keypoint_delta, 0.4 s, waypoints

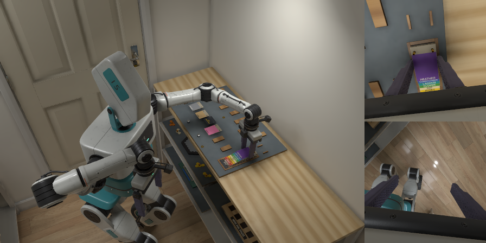R -156 1059 732, 0 100 0, -39 0 -92, 128. L 282 1263 1141, 0 100 0, 41 0 -91, 57. Base. Camera 1308, -2 68 74, 100 3 0

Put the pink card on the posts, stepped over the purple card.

L500500500506500486494500513 B500500500
